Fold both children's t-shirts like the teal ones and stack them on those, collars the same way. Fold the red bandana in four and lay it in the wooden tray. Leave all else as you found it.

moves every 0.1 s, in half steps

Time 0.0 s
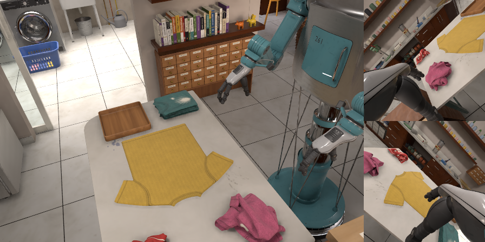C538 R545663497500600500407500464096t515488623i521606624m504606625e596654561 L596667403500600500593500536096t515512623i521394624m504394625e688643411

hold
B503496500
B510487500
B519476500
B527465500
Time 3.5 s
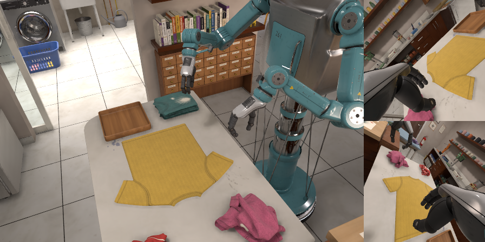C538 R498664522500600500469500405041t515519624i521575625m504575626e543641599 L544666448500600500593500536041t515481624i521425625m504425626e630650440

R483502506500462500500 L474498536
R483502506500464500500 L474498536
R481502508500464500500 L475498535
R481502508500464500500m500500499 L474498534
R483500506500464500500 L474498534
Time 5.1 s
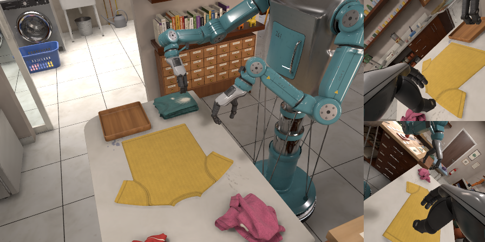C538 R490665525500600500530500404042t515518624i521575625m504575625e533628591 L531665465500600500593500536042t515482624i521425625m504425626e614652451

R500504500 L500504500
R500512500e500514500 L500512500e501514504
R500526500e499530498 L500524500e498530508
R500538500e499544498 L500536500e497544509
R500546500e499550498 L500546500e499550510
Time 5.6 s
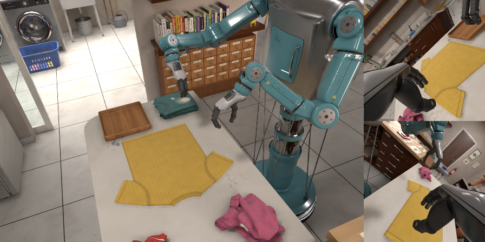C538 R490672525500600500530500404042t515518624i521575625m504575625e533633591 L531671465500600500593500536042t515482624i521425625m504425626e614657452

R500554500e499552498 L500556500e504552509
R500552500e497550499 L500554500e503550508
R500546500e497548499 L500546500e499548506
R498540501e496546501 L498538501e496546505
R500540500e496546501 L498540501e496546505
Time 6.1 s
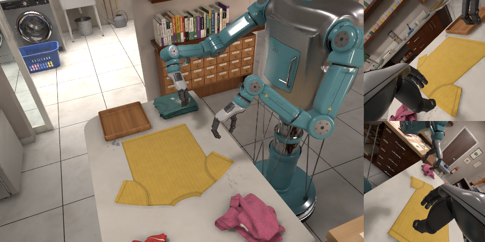C538 R489684525500600500530500404042t515518624i521575625m504575625e532647591 L531684465500600500593500536042t515482624i521425625m504425626e615670454

R500540500502500499500e494546502 L500540500502500499500e495546503
R500542500e495548503 L502542499e495548503
R500542500e495550503 L500542500e496548505
R500544500e496550505 L500544500e498548504
R500544500e495550503 L500542500e498548504
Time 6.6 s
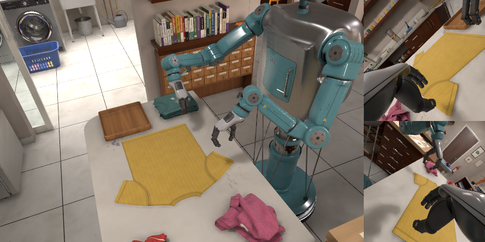C538 R490695525500600501530501404042t515518624i521575625m504575625e531659592 L531695465501600501593499536042t515482624i521425625m504425626e614683455

R500542500e495550503 L500542500e496548505
R500540500e495550503 L500542500e496548505
R500542500e496550505 L500542500e498548504
R500542500e494550506 L500542500e496548505
R500540500e494550506 L500540500e494550506
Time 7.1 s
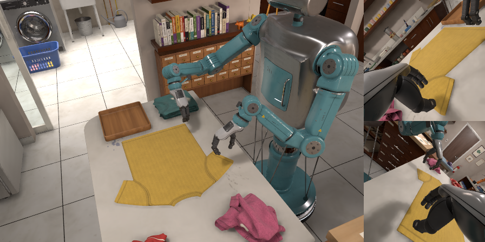C538 R490706525500600501530500404042t515518624i521575625m504575625e530673593 L531706465501600501593499536042t515482624i521425625m504425626e613696456

R500534500e492548505 L500534500e493550507
R500522500498500501500e492540505 L500522500498500501500e488542508
R500508500e494522506 L500510500e493524507
Le499508506
hold
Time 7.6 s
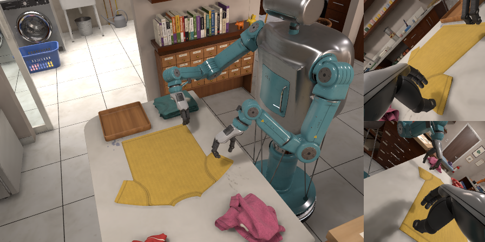C538 R490710525500600500530500404042t515518624i521575625m504575625e528681594 L531710465500600500593500536042t515482624i521425625m504425626e611704458

hold
hold
hold
R500508500 L500508500
R500518500 L500516500e510498486
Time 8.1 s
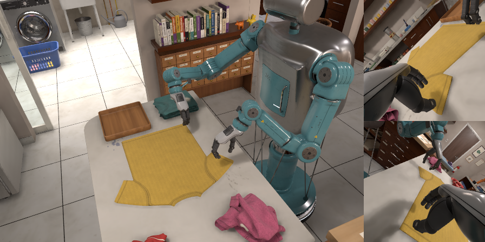C538 R490711525500600500530500404042t515518624i521575625m504575625e528681594 L531711465500600500593500536042t515482624i521425625m504425626e612704458

R501526502 L499526498
R501530502 L498530497
R500534500 L499532498
R500532500 L499532498
R501528502 L499528498
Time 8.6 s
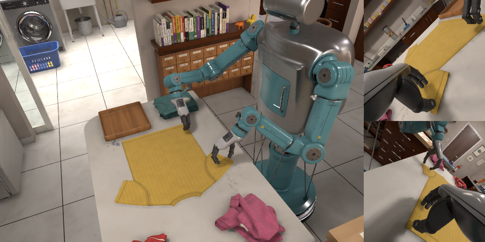C538 R490719525500600500530500404042t515518624i521575625m504575625e530683594 L531719464500600500593500536042t515482624i521425625m504425626e616704457

R501520502 L500520500
R500512500 L500512500
hold
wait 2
R500502500
R500504500 L500504500
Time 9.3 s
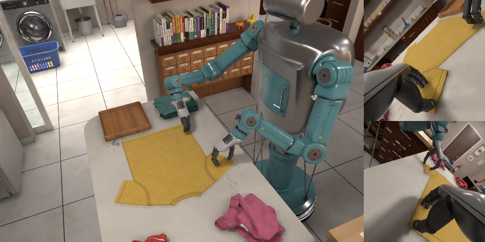C538 R490721525500600500530500404042t515518624i521575625m504575625e531684594 L531721464500600500593500536042t515482624i521425625m504425626e617705457

R500506500 L500506500
R500506500 L500508500
R500506500 L500508500
R500508500 L502508499m500500499
L502508499
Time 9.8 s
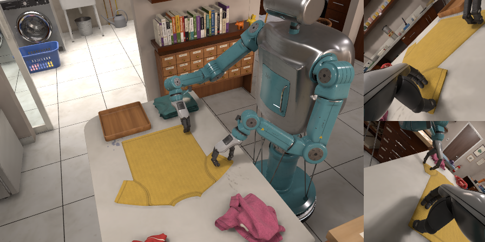C538 R490722525500600500530500404042t515518624i521575625m504575625e531684594 L531722464500600500593500536042t515482624i521425625m504425625e618705457

R500508500t500501501m500500501
L500508500t500500501
hold
Lt499500501
hold
Lm500500501
hold
Rt500503500i500498500m500498500 Lt500498499i500502500m500502500
R502508499t500506499 L499508498t500495499m500501500
R501506497t501511498i500494499m500497499 L497506499t501489498i500506499m500503499
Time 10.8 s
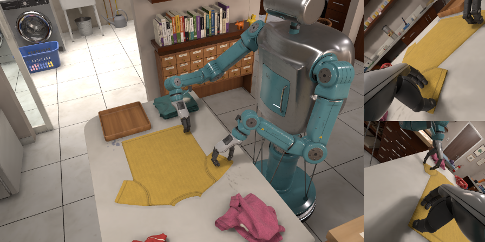C538 R490722525499600500530500404040t515519625i521574625m504574625e531684594 L531722464500600500593500536040t515480624i521426625m504425625e618705457

R501506497t501519496i500489498m500494498 L496506498t501480496i500511498m500505499
R501506497t502525493i499485496m500491498 L496506498t502473492i499517496m500509498
R502506496t502522493i499485496m500491498 L496506498t502476492i499516496m500509498
R502504496i500489497m500492499 Lt502485495i500512497m500508498
R501504497t500506499i500494499 L497504499t500495500i500506499m500505500
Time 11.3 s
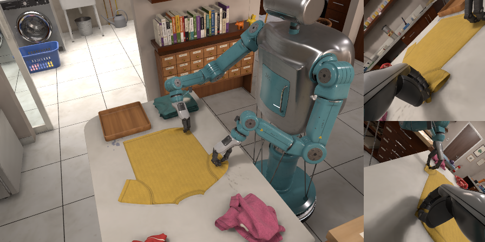C538 R490723524500600500530500405003t517543619i520560622m504563623e531684593 L530723464500600500593500536001t517454618i520441622m504436622e617705457

R501504497t500504499 L496504498t500497500
R501506497t500504499i500495499m500497500 L496506498t500498500i500505499m500502501
R499506496t500503499 L496506498t500500501i500504500
R499508496t500503500i500496500 L496506498t500501501i500502500
R499508496t501506499i500494499m500498500 L494508499t500499501i500503500m500501501
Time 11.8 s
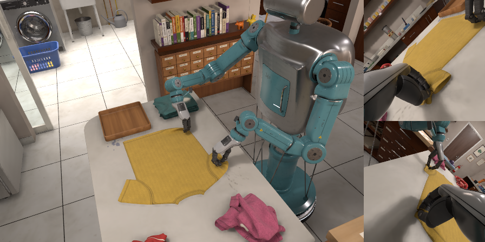C538 R490723523500600500530500405002t516542621i521558623m504560623e531684593 L529723463500600500593500536000t516457621i521443623m504440623e617705457

R501506497t501512496i499491498m500496500 L494508499t500497499i500503499
R501508494t502516493i499489496m500494499 L496506498t500494498i500504499m500502500
R501508494t502519492i499487495m500493498 L496508498t502484493i499511496m500505498
R501508494t503520491i500486495 L493506497t502482491i499512495m500506498
R501506494m501494498 L493506497t502481491i499513495
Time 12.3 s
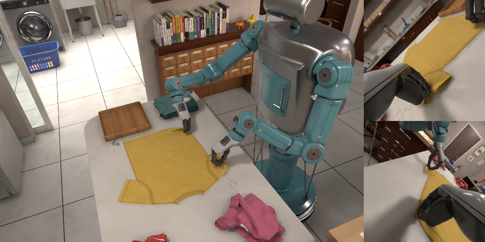C538 R491723522500600499530500404000t516542622i521557624m504557623e531684592 L528723463500600500593500536000t515454620i520445623m504444622e615704457

R501508494t503521491i499485494 L495506496m500504499
R502508496m501493498 L496506498m500504499
Rt502522490i499485494m500493497 Lt503485493i500512495
R501506497i500484493 Lm500504498
Rt503522490m500493497 Li499513494
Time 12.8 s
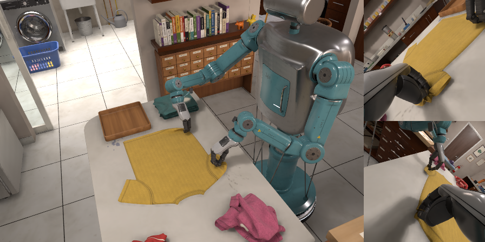C538 R491722521500600499530500404000t516542622i521557624m504556624e531684591 L527723463500600500593500536000t514450619i522447623m504447622e615704457

R500508500 Lt505486493i498513494m501504498
Lm501504499
hold
Ri499483493 Li500514494
hold
Lt505485493
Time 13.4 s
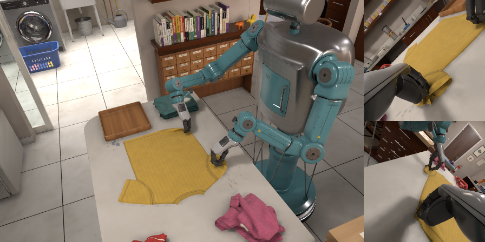C538 R491722521500600499530500405000t516542622i520557624m505556624e531684591 L527723462499600500593501536000t514450619i522447623m505447623e615704457

Lm500505498
Rt503523489m500493497
hold
Lt504485492
hold
R500506500
R500504500 L501504502i497513494
R501500502 L503500501
R504496502 L504494502
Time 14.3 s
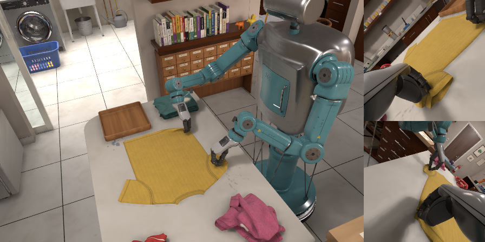C538 R491722521500600500530500405000t515542622i520557624m504556624e531684592 L527722463500600500593500536000t514449619i521447624m504447623e615704457

R504490502 L506490501i498515493
R507486503m500493497 L507486503
R509486503 L509486503
R512490504 L512488504m501506497
R510494505 L512492504t503508505i505501501m500501502
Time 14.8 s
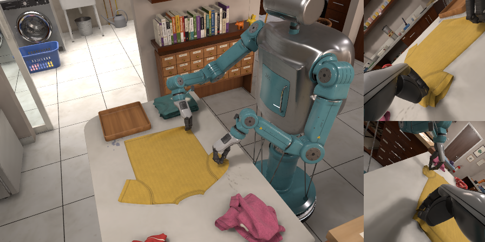C538 R493719522500600500530500405000t515542622i520557625m504556624e532685593 L529719463500600500593500536000t512450620i516445624m504447623e615704457

Lt503507505i505502501m500502502
Li503503501m500503501
Li501505500m500501500
L500500500t501499500i500504499m500502499
Lt501497499i500504498m500502499
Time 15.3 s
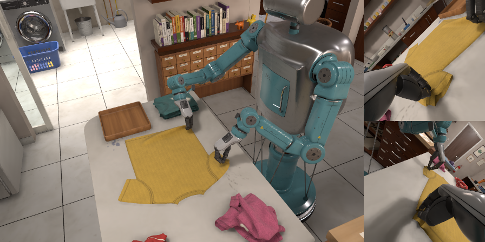C538 R494719523500600500530500404000t515542622i520557625m503556624e532685594 L530719464500600500593500536000t514457624i521447626m504448625e616704457

L500498500t501496499
R500500500 L502496499m500502499
L502492499
L503490501
L503488501t501500500i499501500m500499500
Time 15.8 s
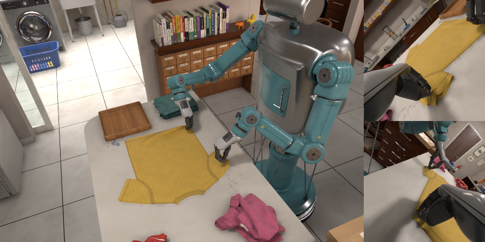C538 R494719523500600500530500404000t515542622i520557625m503556624e532685594 L531717464500600500593500536000t515456624i522447626m504449625e615704457

L502490499t501513501i500490501m500488501
L502494499t501523501i501480501m499476502
Lt501525500i500476500m501477500
Lt500521499m501486499
L500500500i499491499m501491499
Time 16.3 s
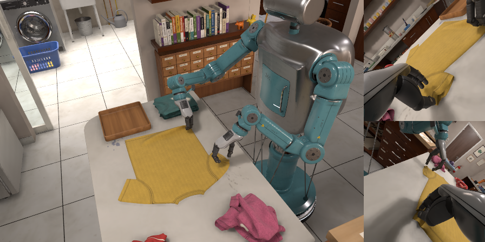C538 R494719523500600500530500404000t515542622i520557625m503556624e532685594 L531716464500600500593500536042t516481625i521423626m504425626e615704456

hold
hold
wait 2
L502500499
hold
L504500499
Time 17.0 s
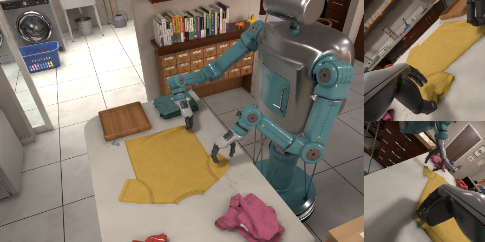C538 R494719523500600500530500404000t515542622i520557625m503556624e532685594 L531716463500600500593500536052t515487624i521420626m504420626e615704456

hold
L504502499
hold
L502502499
L500502500
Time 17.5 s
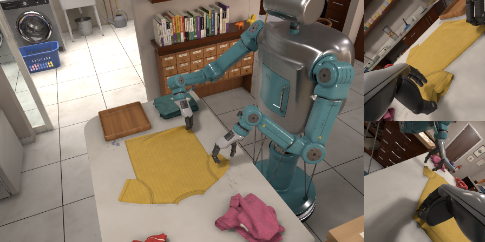C538 R494719523500600500530500404000t515542622i520557625m503556624e532685594 L532716463500600500593500536052t515487624i521420626m504420626e616704456

L500504500
L500506500
L500510500
L500514500
L502516499
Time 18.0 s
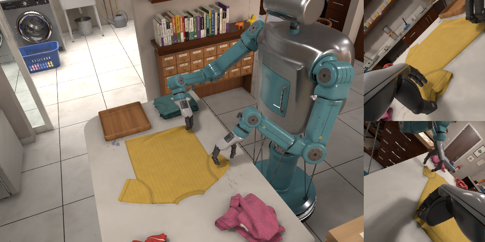C538 R494719523500600500530500404000t515542622i520557625m503556624e532685594 L532719463500600500593500536052t515487624i521420626m504420626e617705457

L501514502
L501514502
L500512500
L500508500
hold
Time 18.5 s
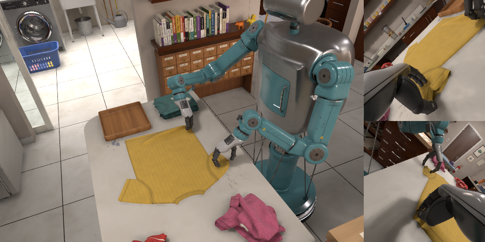C538 R494719523500600500530500404000t515542622i520557625m503556624e532685594 L532721463500600500593500536052t515487624i521420626m504420626e619705457

hold
L500500500
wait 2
L500502500
L500504500
L500504500
L500504500
L500506500
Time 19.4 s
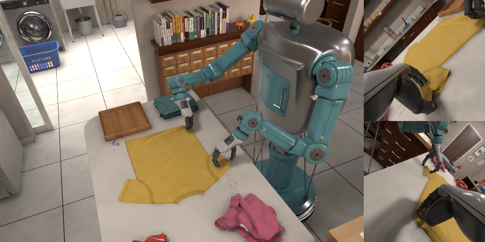C538 R494719523500600500530500404000t515542622i520557625m503556624e532685594 L532722463500600500593500536052t515487624i521420626m504420625e619705457

hold
Lm500499500
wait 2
Lt500497500i500502500m500501500
Lt500492500i500505500m500502500
Lt500496500i500503500m500504500
Lt500492499i500506499
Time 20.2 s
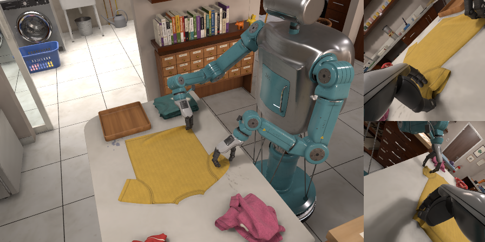C538 R494719523500600500530500404000t515542622i520557625m503556624e532685594 L532722463499600500593501536044t515482624i521423626m504423625e619705457

Lt501484497i500512498m500506499
Lt501483497i500513498m500506499
Lt501486497i500511498m500507499
Lt500496500i500505500
Lt499502501i500501500
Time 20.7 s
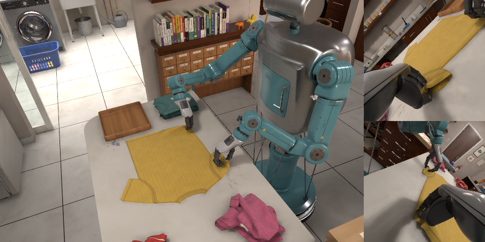C538 R494719523500600500530500404000t515542622i520557625m503556624e532685594 L532722463500600500593500536017t516465622i521436624m504431624e619705457

L500504500t499505502i500499501m500502501
Lt499505502
Lt499504501i500498501
Lt500503501
hold
Lt500502501i500498501m500500501
Lt500504500i500496501m500498501
Lt500506500i500493501m500496501
Lt500506500i500493501
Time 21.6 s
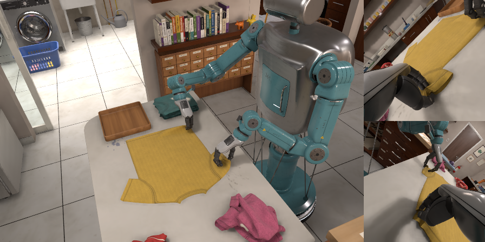C538 R494719523500600500530500404000t515542622i520557625m503556624e532685594 L532722463500600500593500536027t515475624i521434625m504432625e619705457

L500504500i500493501m500496501
L500504500i500493501m500496501
Lt500499500i500496501m500498501
Lt500496500i500501500m500500501
Lt500492499i500505499m500502500
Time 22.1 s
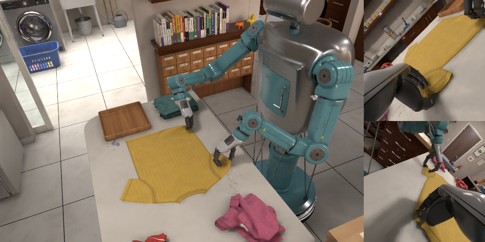C538 R494719523500600500530500404000t515542622i520557625m503556624e532685594 L532722463500600500593501536032t515477624i521430625m504429625e619705457

Lt501488498i500508499m500504499
Lt501483495i500511497m500506498
Lt501486496i500510498m500506499
Lt501487496i500510497m500506499
Li500506499
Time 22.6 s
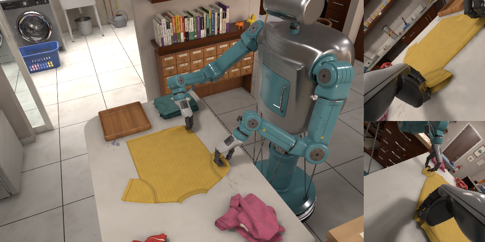C538 R494719523500600500530500404000t515542622i520557625m503556624e532685594 L532723463500600500593500536004t516458620i521442623m504437623e619705457

Lt500497500i500503500
L500502500t500501501i500501500m500501501
L500504500t500503502i500500501
Lt499504502i500499501m500500501
Lt499505502
Li500498501m500500501
Lt500503501
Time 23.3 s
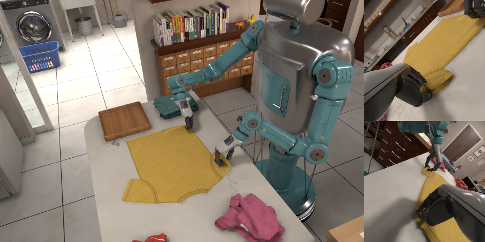C538 R494719523500600500530500404000t515542622i520557625m503556624e532685594 L532722463500600500593500536008t515464623i521442624m504439624e619705457

Lt500504501i500496501m500499501
Li500496501m500499501
L500504500i500495502
Lt500497500i500500501m500503501
L500504500i500501501
Li500502501m500504501
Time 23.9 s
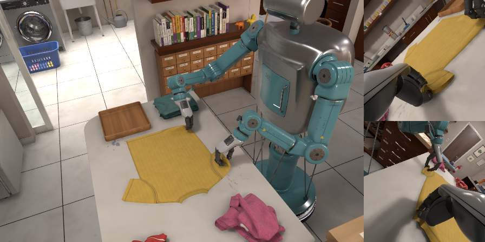C538 R494719523500600500530500404000t515542622i520557625m503556624e532685594 L532722463500600500593500536008t516464624i521442625m504441625e619705457

Lt500497501i500503501m500504501
L503504501i500504500m500505500
Lt500496500i500505500m500505500
Lt500494500i500506500m500506500
Li500506500m500505500
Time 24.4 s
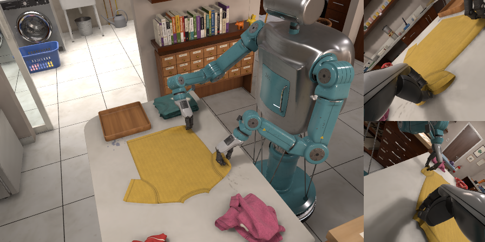C538 R494719523500600500530500404000t515542622i520557625m503556624e532685594 L532722463499600500593501536001t516463626i521447626m504447626e619705457

Lt500493499i500507498m500506499
Lt500489496i500508497m500504498
L502504499t502476491i499514494m500507496
Lt503465485i498520491m501510495
L500504500t504463483i497521490m501510495
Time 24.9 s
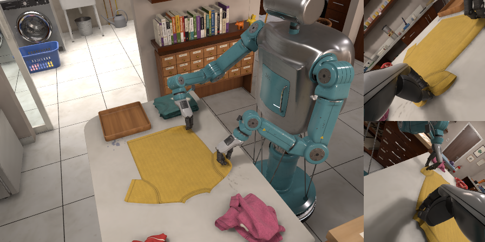C538 R494719523500600500530500404000t515542622i520557625m503556624e532685594 L532722463500600500593500536000t515463626i521450625m505451625e619705457

hold
Lm500509495
Lt504464483
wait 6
R500500500 L502502499
R503500501 L502498499
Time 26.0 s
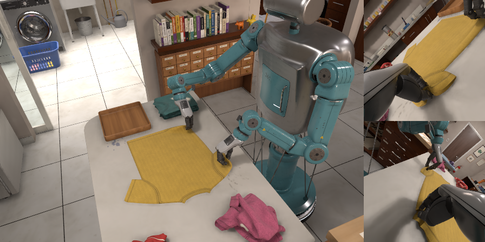C538 R494719523500600500530500404000t515542622i520557625m503556624e532685594 L532722464500600500593500536000t514463626i521449626m503452624e619705457

R504500502 L504494499
R506498501 L507488500
R508498502 L508488502
R512498504 L509488503
R513498506 L512490504
